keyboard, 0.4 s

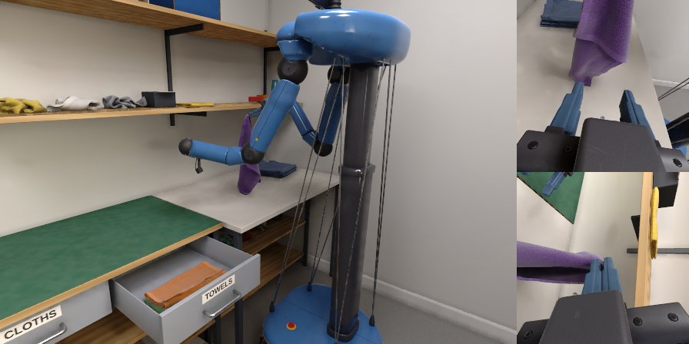R -38 126 1692, -92 37 -11, -37 -93 -5, 4. L -183 339 1534, 62 41 67, 74 -1 -68, 50. Base. Camera 1383, 0 25 97, 100 -1 0

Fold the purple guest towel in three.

R> d6 r2 s6 q12 z2 L> d6 r4 w4 i2 e1 l2
